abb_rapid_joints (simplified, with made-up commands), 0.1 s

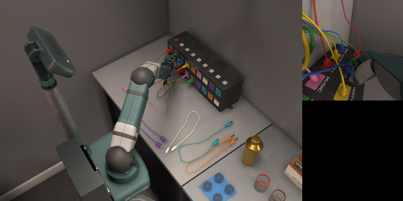R joints -39 57 81 -27 -69, 684 466 137, 87 -2 -49, 5 100 5, 9, tips 16 31 124, 16 65 126, 7 45 63. Torso joints 697. Base. Camera -114 -640 1497, 29 55 -78, 84 -53 -6
MoveAbsJ [-38.7,56.9,80.9,-26.5,-69.2], v10, fine, tool0;
g_MoveTo 9.0;
Set_thumb [16.2,30.8,123.8];
Set_index [15.9,64.9,125.8];
Set_middle [6.9,44.7,62.9];
Set_torso [696.7];
Set_base [0.0,0.0,0.0];

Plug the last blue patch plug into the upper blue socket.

MoveAbsJ [-38.6,56.9,80.8,-26.5,-69.3], v10, fine, tool0;
g_MoveTo 17.4;
Set_thumb [16.2,24.1,123.8];
Set_index [15.3,70.4,125.2];
Set_middle [6.9,43.2,68.9];
Set_base [-0.1,0.0,0.0];
